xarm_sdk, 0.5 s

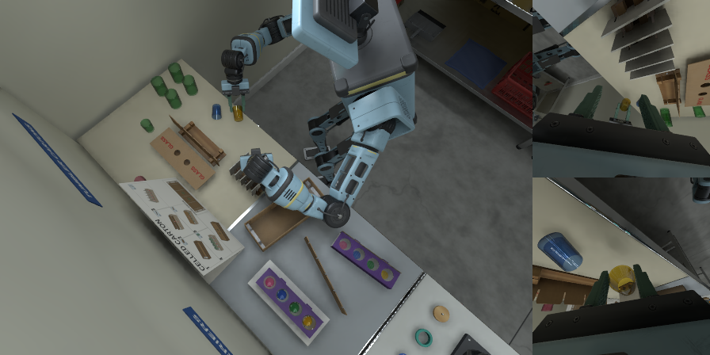R 522 -20 893, 5 55 -83, -100 2 -4, 42. L 473 258 993, -1 -54 -84, 100 -3 1, 65. Base. Camera 494 695 2054, -4 -31 -95, -99 14 0
right.set_servo_cartesian([521.9, -20.2, 893.1, -177.0, 33.3, -89.3])
right.set_gripper_position(327)
left.set_servo_cartesian([473.1, 258.0, 993.0, 179.4, 32.6, 87.9])
left.set_gripper_position(502)
base.move(0.0, 0.0, 0.0)

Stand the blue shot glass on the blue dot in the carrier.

right.set_servo_cartesian([548.7, -34.9, 929.3, -160.2, 25.9, -68.6])
right.set_gripper_position(281)
left.set_servo_cartesian([472.9, 257.8, 993.1, 179.4, 32.6, 87.9])
base.move(0.1, 0.0, 0.0)
